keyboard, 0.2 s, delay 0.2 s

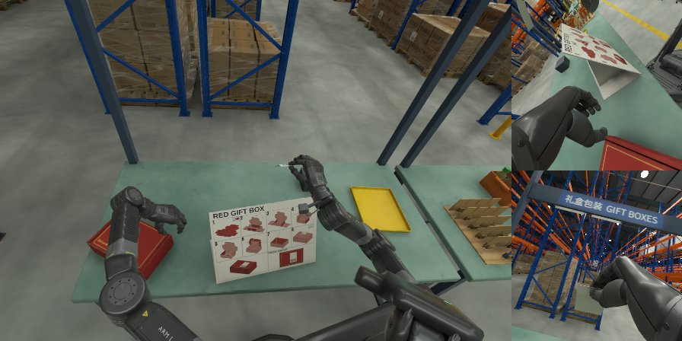R 181 593 619, -50 45 74, 7 -83 55, 0, tips 15 41 124, 20 51 125, 3 54 126, -12 58 121, -28 53 109. L -235 850 493, 0 100 1, -96 0 -27, 36, tips 15 -21 124, 21 -72 125, 4 -72 125, -12 -73 122, -28 -75 109. Base. Camera 1014, 7 71 70, 100 -9 0

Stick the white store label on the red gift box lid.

B -2 18 -0.8
